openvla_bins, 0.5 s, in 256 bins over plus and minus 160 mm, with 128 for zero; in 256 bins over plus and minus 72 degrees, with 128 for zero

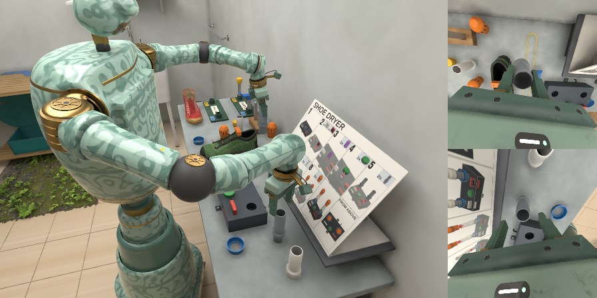R 173 170 819, 5 82 57, -75 41 -52, 65. L 170 -161 1153, 24 79 57, 8 57 -82, 34. Base. Camera 772, -5 -82 -57

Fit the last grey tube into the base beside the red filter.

128 128 128 128 128 128 150 93 190 67 128 128 128 56 128 128 128
